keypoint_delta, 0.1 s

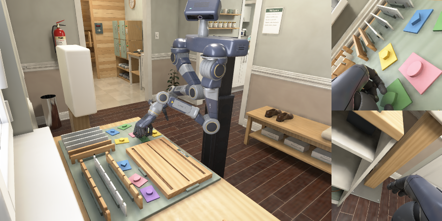R -38 662 1454, 0 100 0, -94 0 -33, 96, tips 15 -12 123, 21 106 124, 4 106 125, -13 107 122, -28 104 102. L -113 566 1010, 5 99 -11, 89 0 45, 10, tips 18 -29 106, 18 -63 108, 6 -43 68, -10 -40 61, -21 -40 55. Base. Camera 1448, 0 37 93, 100 -1 0

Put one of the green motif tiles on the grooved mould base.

R500500500 L501478497495499495501499503t500499499i500503499m500500500r500499499l500500500 B500500500
